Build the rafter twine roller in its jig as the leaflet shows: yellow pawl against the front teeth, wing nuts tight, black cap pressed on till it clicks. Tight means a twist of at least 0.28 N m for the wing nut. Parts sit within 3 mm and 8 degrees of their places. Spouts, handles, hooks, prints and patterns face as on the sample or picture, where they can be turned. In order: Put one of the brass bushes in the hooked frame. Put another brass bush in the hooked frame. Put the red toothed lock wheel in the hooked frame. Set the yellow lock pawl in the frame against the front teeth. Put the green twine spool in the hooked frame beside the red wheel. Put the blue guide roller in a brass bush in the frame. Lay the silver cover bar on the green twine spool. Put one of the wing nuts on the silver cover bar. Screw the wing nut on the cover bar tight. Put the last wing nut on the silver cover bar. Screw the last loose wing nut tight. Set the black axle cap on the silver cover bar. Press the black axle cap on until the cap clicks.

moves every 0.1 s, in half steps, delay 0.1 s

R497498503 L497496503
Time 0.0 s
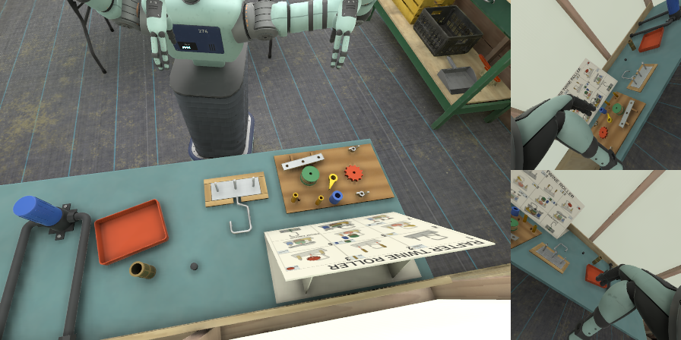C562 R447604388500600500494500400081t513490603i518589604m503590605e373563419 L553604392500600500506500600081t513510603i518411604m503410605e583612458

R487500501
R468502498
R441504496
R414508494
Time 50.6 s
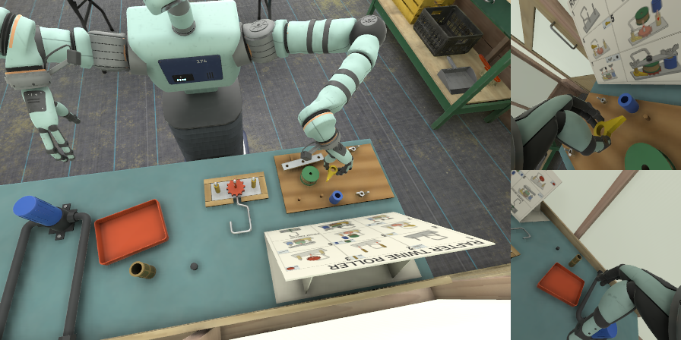C562 R401613328500600500517500401081t513490603i518589604m503590605e332589381 L560660336500600500406500535021t513478604i521446605m506444605e576601407

L415486492500564500500
L412490493499564502500
L412490493499564502500e496496490
L412490493499566502500
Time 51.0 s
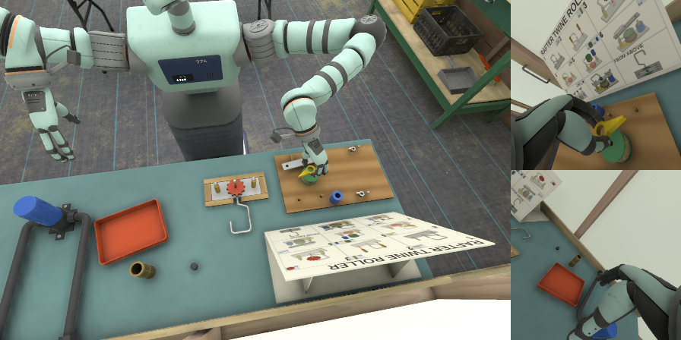C562 R401613327500600500517500401081t513490603i518589604m503590605e332589381 L541658334501600500433501574021t513478604i521446605m506444605e576601407

L413490491501566503500t502486497
L413490491501564503500
L412492493500564500500
L415492492499564502500
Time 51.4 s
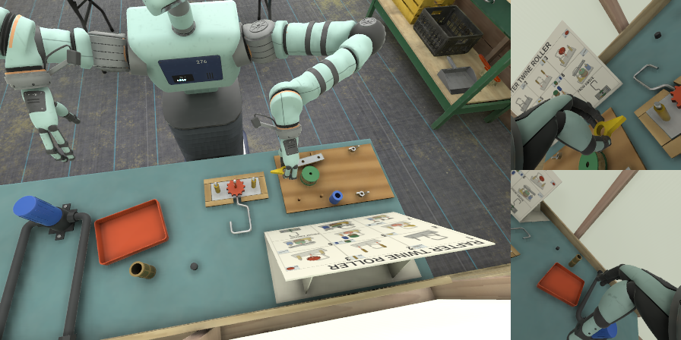C562 R401613327500600500517500401081t513490603i518589604m503590605e332589381 L522656332500600500476500597021t513478605i521446605m506444605e574600403

L415492492499564502500
L421498494499560502500
L431506494499552502500
L458514496499530502500
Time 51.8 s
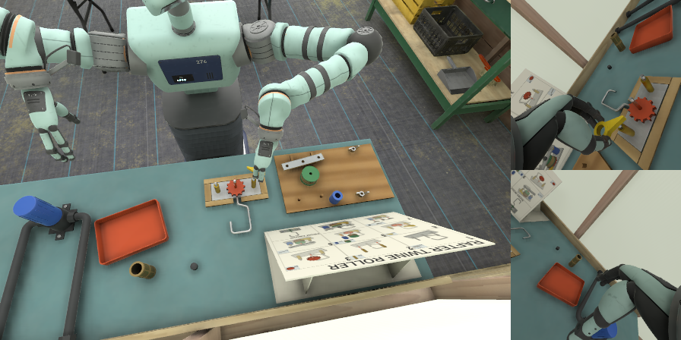C562 R401613327500600500517500401081t513490603i518589604m503590605e332589381 L505656331501600500521500598021t513478605i521446605m506444605e572602396

L485518500501510503500
L499510502
hold
L501498503
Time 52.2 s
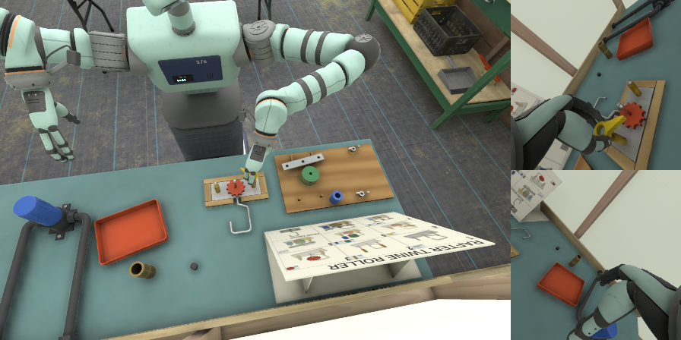C562 R401613327500600500517500401081t513490603i518589604m503590605e332589381 L501659330500600500530500595021t513478605i521446605m506444605e571605393

hold
hold
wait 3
Lt503486496m499506498
L499498502
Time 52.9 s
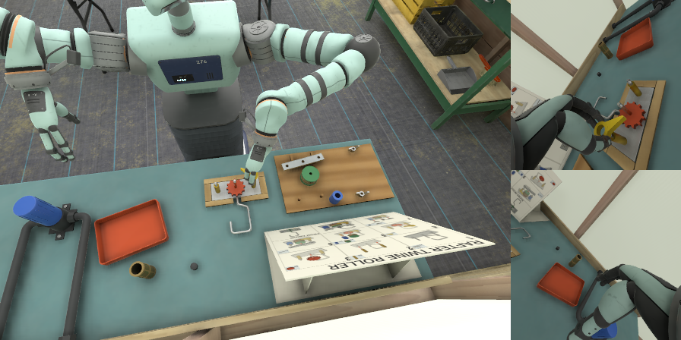C562 R401613327500600500517500401081t513490603i518589604m503590605e332589381 L501659330500600500530500595021t513478605i521446605m506444605e571605393

L499506502
L501516503500498500500
L501522503
L501522503498498499500
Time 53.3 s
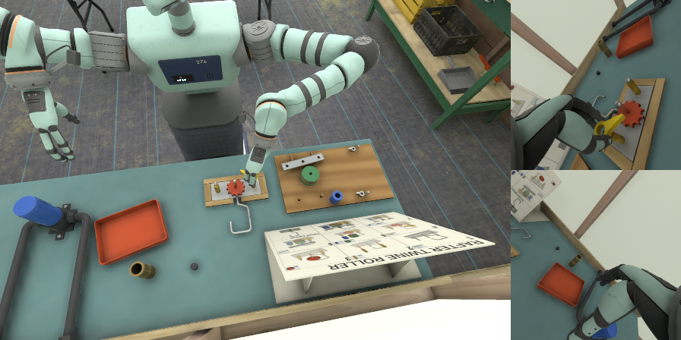C562 R401613327500600500517500401081t513490603i518589604m503590605e332589381 L501662330500600500529500596021t514478605i521445606m505445605e571606392

L501516503e498504495
L501510503500498500500
L499504502t500486496i498509497
hold
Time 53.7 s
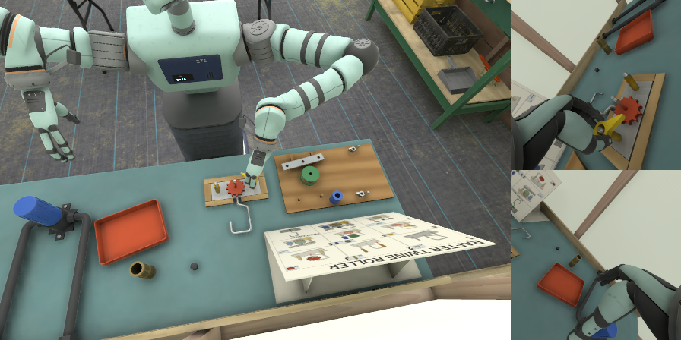C562 R401613327500600500517500401081t513490603i518589604m503590605e332589381 L502665330500600500528500596021t514478605i521445606m505445605e571607392

hold
hold
L501510503
L501526503
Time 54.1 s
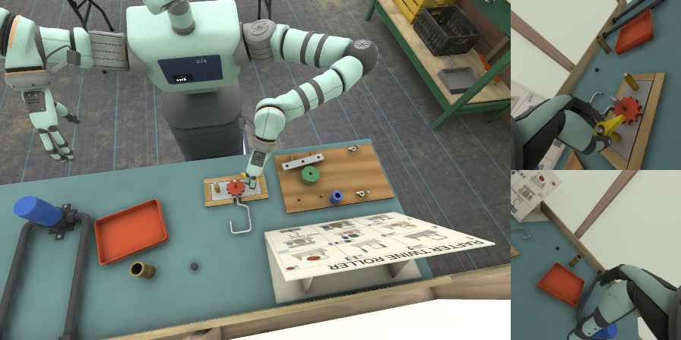C562 R401613327500600500517500401081t513490603i518589604m503590605e332589381 L502666330500600500528500596021t513478605i520446605m505445605e571607392

L499538502
L499540502
L501532503
L501518503500498500500
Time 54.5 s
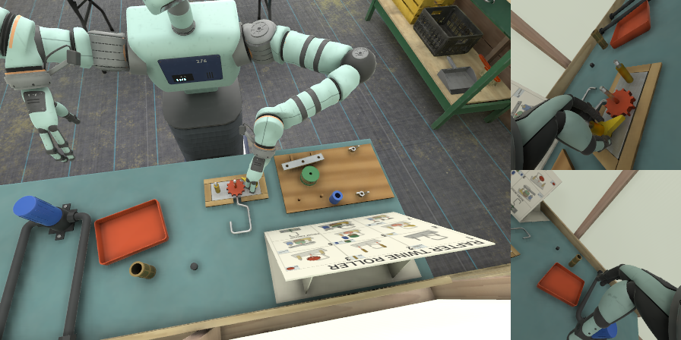C562 R401613327500600500517500401081t513490603i518589604m503590605e332589381 L502675330500600500528500596021t513478605i520446605m505445605e571612390

L499506502500488500500
L499498502500482500500
L499496502498488499500
hold
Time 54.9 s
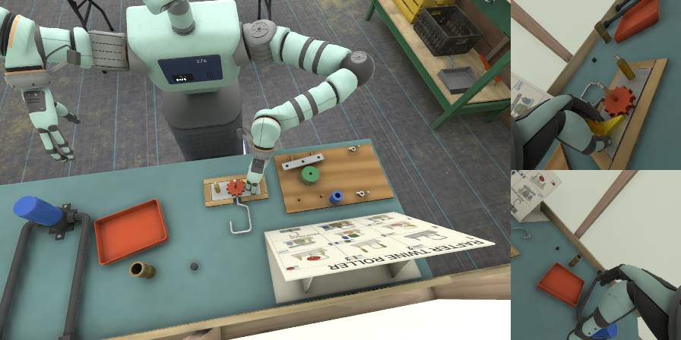C562 R401613327500600500517500401081t513490603i518589604m503590605e332589381 L502676330500600500519500598021t513478605i520446605m505445605e570613388

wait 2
Lt500493498i499504499m500503499
L501496503t499500500i500501500m500501500
Lt500501500i500499500m500499500
L499496502t500501500i500498500m500498500
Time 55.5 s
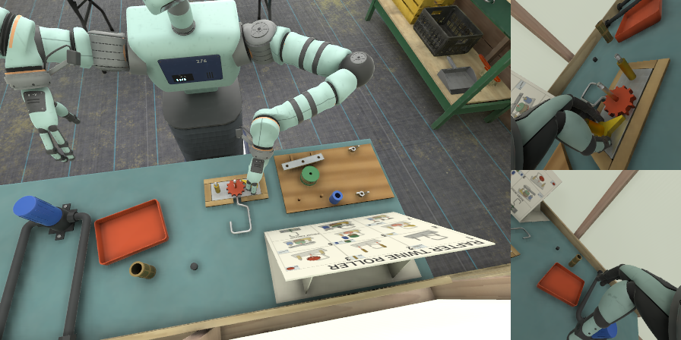C562 R401613327500600500517500401081t513490603i518589604m503590605e332589381 L502676330500600500519500598022t513480605i520445605m505445605e570613388

Lt501501500i500498500m500497500
Lt501502500i500497500m500497500
Lt500507500i500491500m500492500
Lt500512500i500486500m500487500
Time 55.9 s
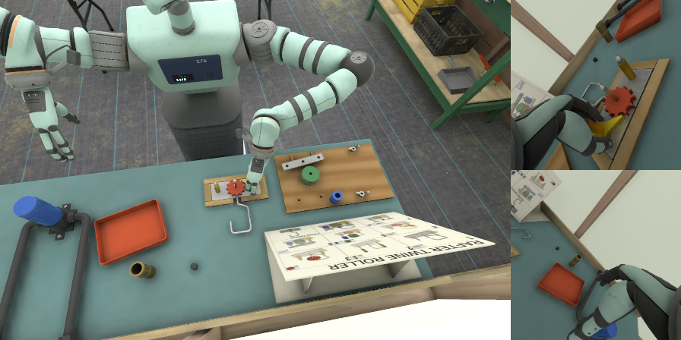C562 R401613327500600500517500401081t513490603i518589604m503590605e332589381 L502676330500600500519500598028t513482605i520442606m505441605e570613388

Lt500516500i500483500m500483500
Lt500514500i500486500m501486500
hold
hold
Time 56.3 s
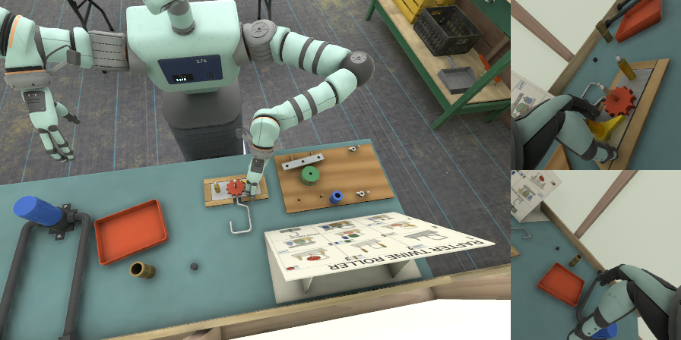C562 R401613327500600500517500401081t513490603i518589604m503590605e332589381 L502676330500600500519500598060t513497605i520424606m505424605e570613388

Lm500499500
L501496503
L501486503
L499470502
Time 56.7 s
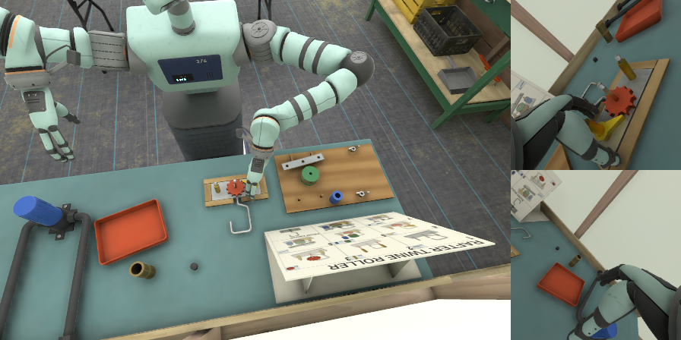C562 R401613327500600500517500401081t513490603i518589604m503590605e332589381 L502675330500600500519500598067t513501605i520421606m506421605e570613389

L499448502
L499428502
L509420504502498501500
L523422507502494501500
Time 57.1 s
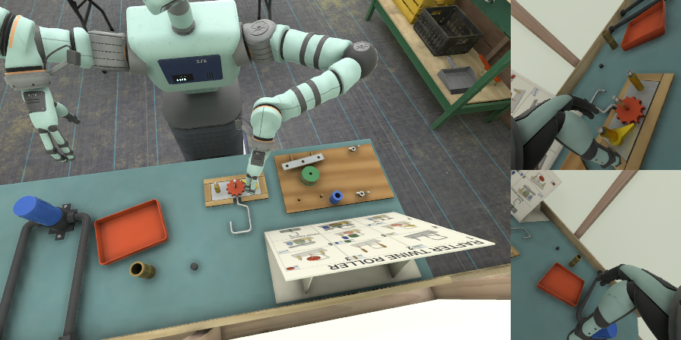C562 R401613327500600500517500401081t513490603i518589604m503590605e332589381 L502662330500600500518500598067t513501605i520421606m505421605e570605392

L548444510500488500500
L578478516500482500500
L596502519500480500500
L602512519500478500500
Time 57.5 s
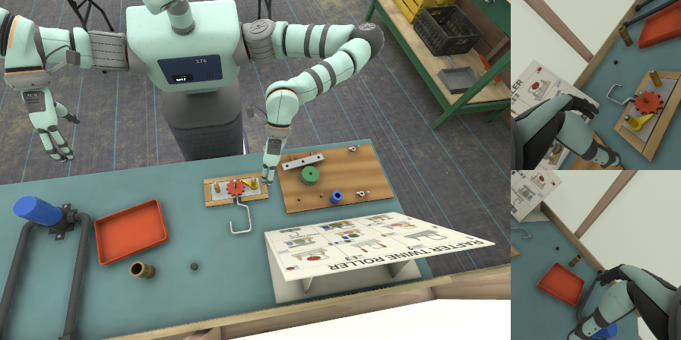C562 R401613327500600500517500401081t513490603i518589604m503590605e332589381 L515655332499600500508500600067t513501605i520421606m505421605e574602401

L601514521501476498500
L600512520501476498500
L591514519501478498500
L580520516499482497500
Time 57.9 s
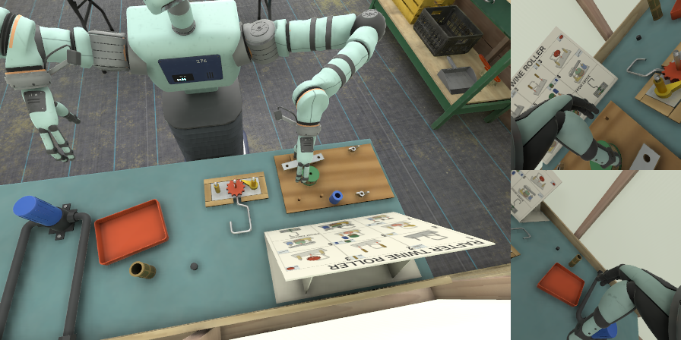C562 R401613327500600500517500401081t513490603i518589604m503590605e332589381 L537658336499600500491500600067t513501605i520421606m505421605e579603417

L556524511498488499500
L526522506
L506514502
L497504501
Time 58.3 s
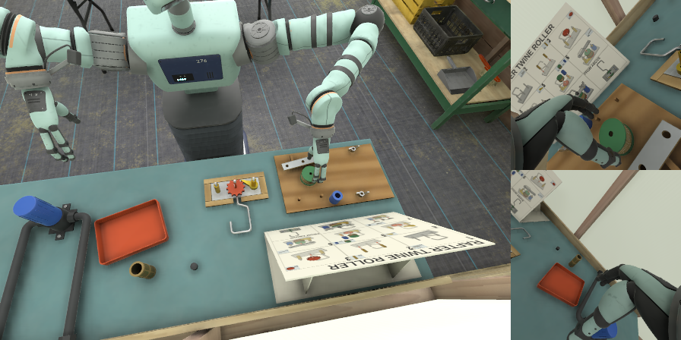C562 R401613327500600500517500401081t513490603i518589604m503590605e332589381 L547664338500600500484500599067t513501605i520421606m505421605e581604425

hold
hold
hold
L497508501
L497520501
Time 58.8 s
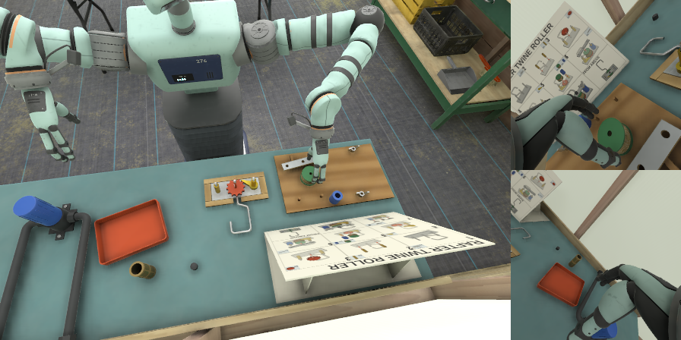C562 R401613327500600500517500401081t513490603i518589604m503590605e332589381 L547664338500600500484500599067t513501605i520421606m505421605e581604424

L497522501
L497518501
L499512502
L499508502500498500500
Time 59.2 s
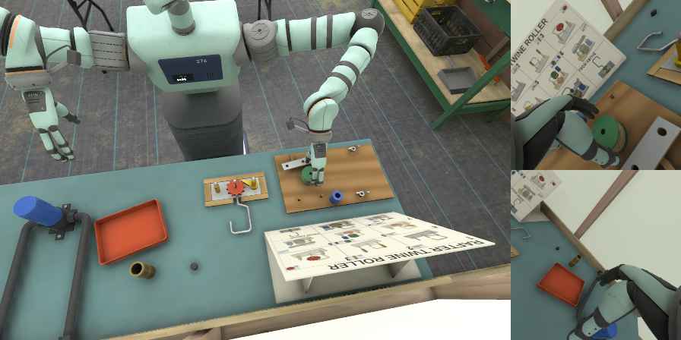C562 R401613327500600500517500401081t513490603i518589604m503590605e332589381 L546670338500600500484500599067t513501605i520421606m505421605e581605423

hold
hold
hold
Lt500496500i500503500m500505500
hold
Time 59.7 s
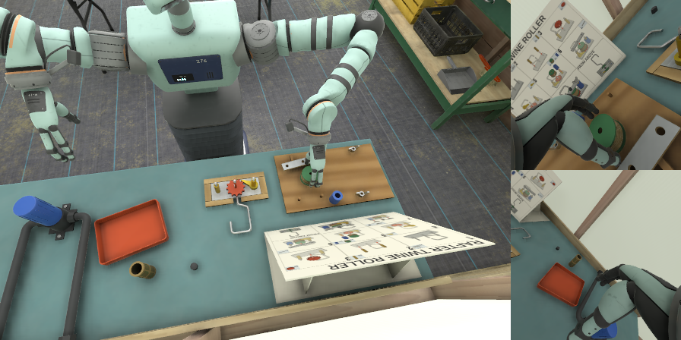C562 R401613327500600500517500401081t513490603i518589604m503590605e332589381 L547671338500600500483500599067t513501605i520421606m505421605e581606422

Li500503500m500505500
Lt500497500i500503500m500505500
Lt500497500i500503500m500505500
Lt500497500i500503500m500505500
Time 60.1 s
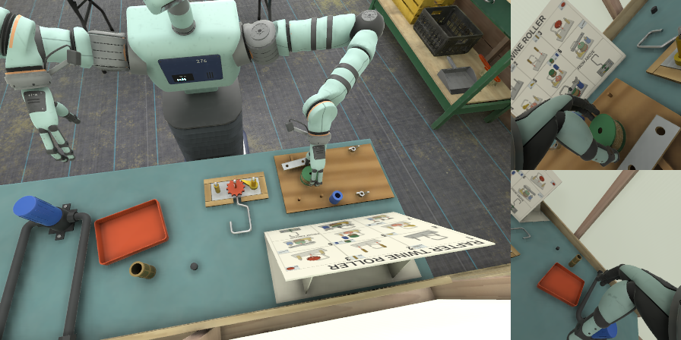C562 R401613327500600500517500401081t513490603i518589604m503590605e332589381 L547671338500600500483500599058t513497605i520425606m505427605e581606422

Lt500497500i500504500m500505500
Lt499500500m500501500
Lt499501500i500504500m500499500
Li500504500
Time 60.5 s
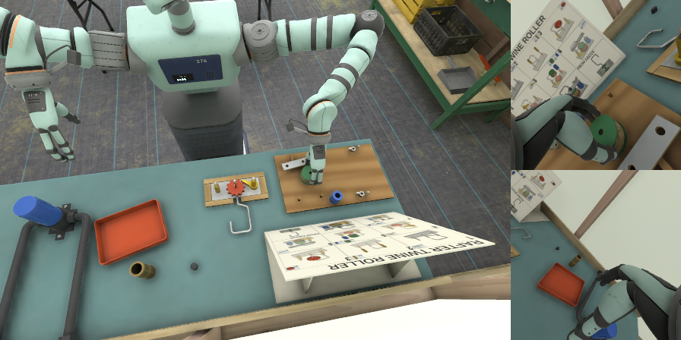C562 R401613327500600500517500401081t513490603i518589604m503590605e332589381 L547671338500600500483500599053t513495605i520430606m505431605e581606422

Lt500501500i500504500
Li500501500
Lt500496500i500501500m500502500
Lt500491500i500503499m500504499
Lt501489500i499505499m500506499
hold
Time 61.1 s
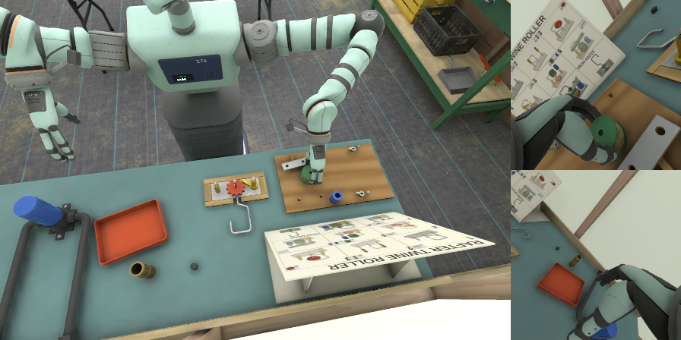C562 R401613327500600500517500401081t513490603i518589604m503590605e332589381 L547671338500600500483500599050t512495605i520433605m505431605e581606422

L499488502t501489499i499506499m500506499
L499472502
L497450501
L491428501t500489500i500506500
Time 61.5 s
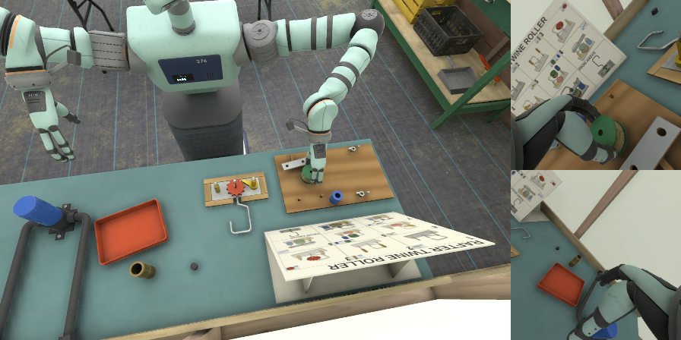C562 R401613327500600500517500401081t513490603i518589604m503590605e332589381 L547668338500600500483500599049t513494604i520433605m505432605e581605423

L471428497
L439444491e491486458
L415462486e484486431
L405474484
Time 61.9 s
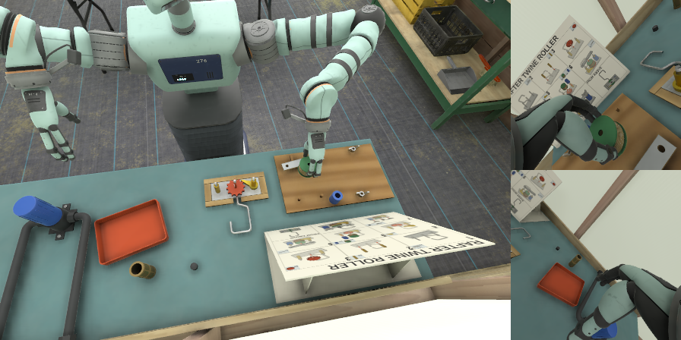C562 R401613328500600500517500401081t513490603i518589604m503590605e332589381 L537654336500600500483500599049t513494605i520434605m505432605e579601416

L401480484
L400480486500502500500
L400480486
L402480487
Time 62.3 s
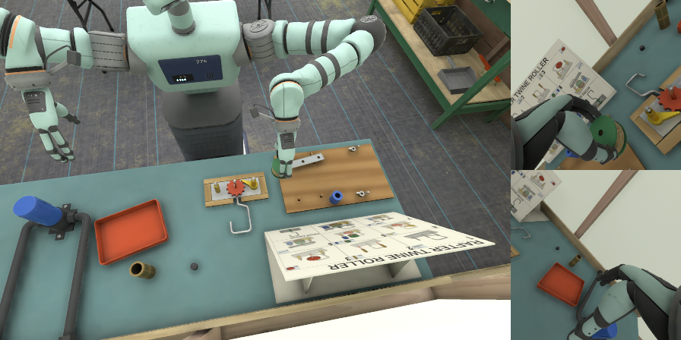C562 R401613327500600500517500401081t513490603i518589604m503590605e332589381 L519650333500600500483500599049t513494605i520434605m505432605e574600402

L402482487
L401482484e428472422
L415494488e435482436
L438516493e451500450
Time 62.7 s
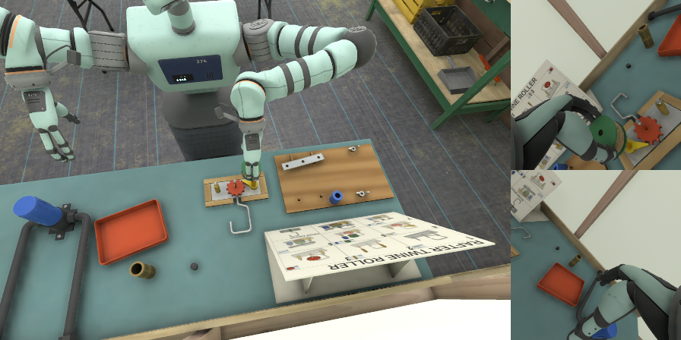C562 R401613327500600500517500401081t513490603i518589604m503590605e332589381 L494647329501600500484500599049t513494605i520434605m505432605e557593381

L465530497e471516465
L487524499
L499516502
hold
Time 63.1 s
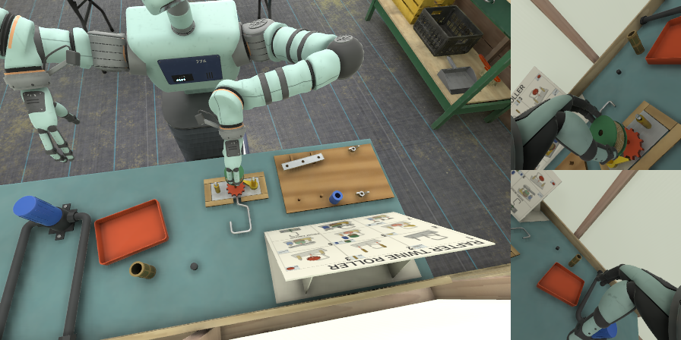C562 R401613327500600500517500401081t513490603i518589604m503590605e332589381 L487652328500600500484500599049t513494605i520434605m505432605e553596376

L500500504
hold
L501496503
hold
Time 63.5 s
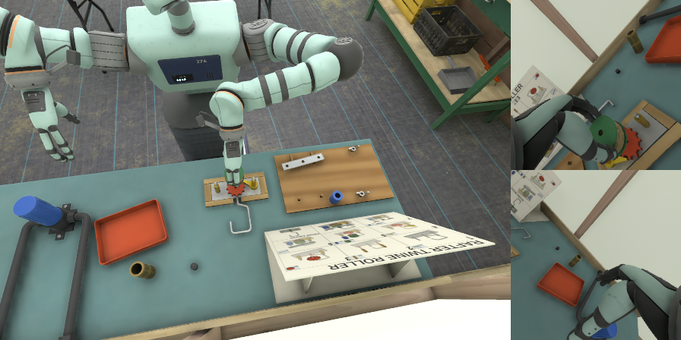C562 R401613327500600500517500401081t513490603i518589604m503590605e332589381 L487653328500600500484500599049t513494605i520434605m505432605e553596376

hold
L504496501
hold
hold
hold
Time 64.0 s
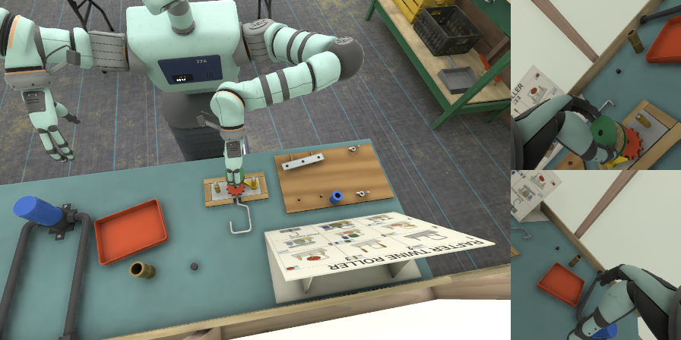C562 R401613327500600500517500401081t513490603i518589604m503590605e332589381 L488653328500600500484500599049t513494605i520434605m505432605e554596376

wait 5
L498504499
L497512497
L499514497
L500512500
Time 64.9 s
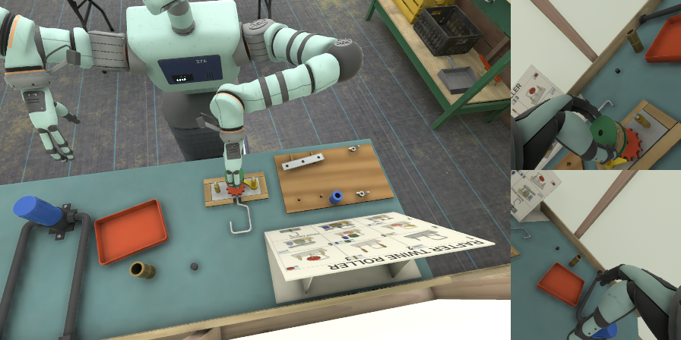C562 R401613327500600500517500401081t513490603i518589604m503590605e332589381 L487655327500600500484500599049t513494605i520434605m505432605e553597376

L501516503t499489499
L501526503
L501536503
L501544503
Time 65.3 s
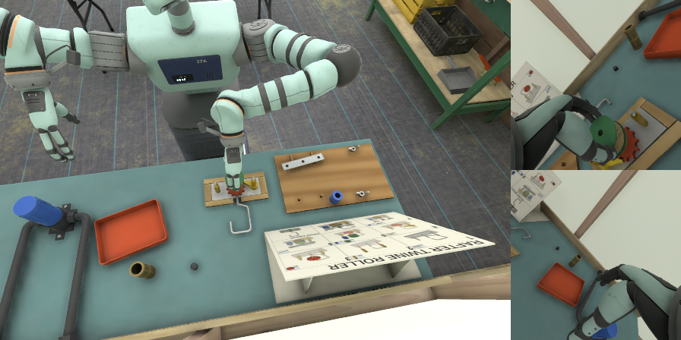C562 R401613327500600500517500401081t513490603i518589604m503590605e332589381 L487659327500600500484500599049t512494604i520434605m505432605e553600374

L501536503
L501520503
L500506504
L500500504
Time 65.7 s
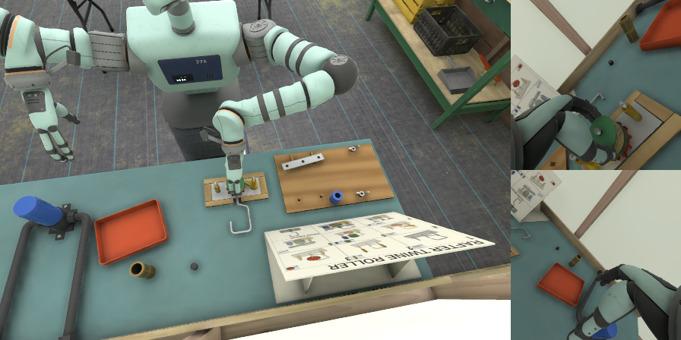C562 R401613327500600500517500401081t513490603i518589604m503590605e332589381 L487667327500600500484500599049t512494604i520434605m505432605e553605372

hold
Lt501489500
Lt501492500i499504499m500504499
Lt500497500i500501500m500501500
Lt500501500i500499500m500499500
